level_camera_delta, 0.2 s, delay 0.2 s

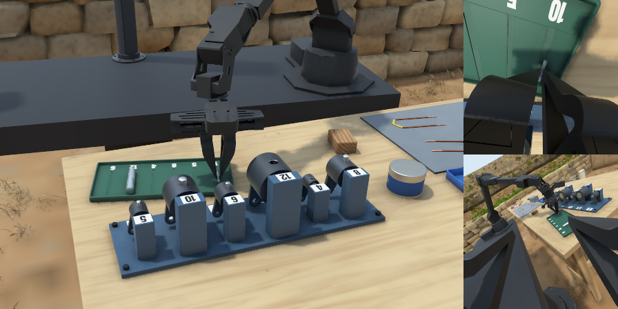R -437 283 878, 99 8 -14, -15 20 -97, 66. L -20 459 776, 2 99 -16, 99 0 10, 3. Camera 480, 0 48 88, 100 -1 0

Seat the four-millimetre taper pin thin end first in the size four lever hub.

R500500500 L500503500500500500515
